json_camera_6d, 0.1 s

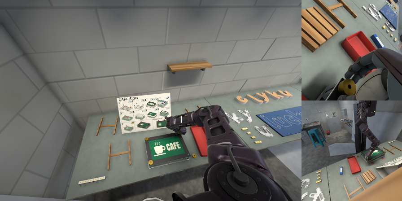R 214 242 795, -1 74 67, 95 -20 23, 27, tips 12 20 105, 20 58 105, 5 60 106, -8 33 52, -18 33 46. Base. Head -28 42. Camera 1608, 0 -74 -67
{"arm": {"position": [0.214, 0.242, 0.795], "rotation": [-0.300, -0.641, 0.706, 0.954, -0.196, 0.227], "gripper": 0.027, "thumb": [0.012, 0.020, 0.105], "index": [0.020, 0.058, 0.105], "middle": [0.005, 0.060, 0.106], "ring": [-0.008, 0.033, 0.052], "little": [-0.018, 0.033, 0.046]}, "base": [0.000, 0.000, 0.000], "head": [-0.484, 0.732]}

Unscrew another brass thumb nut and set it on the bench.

{"arm": {"position": [0.214, 0.243, 0.794], "rotation": [0.208, -0.650, 0.731, 0.978, 0.138, -0.156], "gripper": 0.018, "thumb": [0.013, 0.026, 0.105], "index": [0.020, 0.053, 0.105], "middle": [0.005, 0.054, 0.106], "ring": [-0.008, 0.034, 0.055], "little": [-0.018, 0.033, 0.050]}, "base": [0.000, 0.000, 0.000], "head": [-0.483, 0.733]}
